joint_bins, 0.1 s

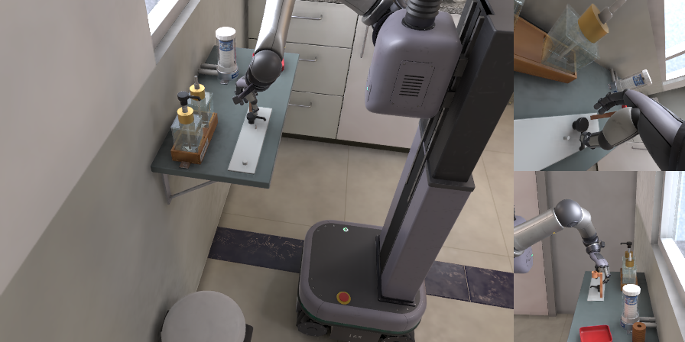R joints 121 5 59 107 95 91 -42, 419 18 63, -10 -11 -99, 65 -76 1, 44, tips 12 11 104, 20 67 105, 6 68 105, -8 34 55. Torso joints 728. Base. Camera 249 934 742, 11 -70 -70, -99 -17 1

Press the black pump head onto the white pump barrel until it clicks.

128 128 128 128 128 128 128 140 128 128 128 128 128 128 128 128 128 128 128 128 128 128 128 128
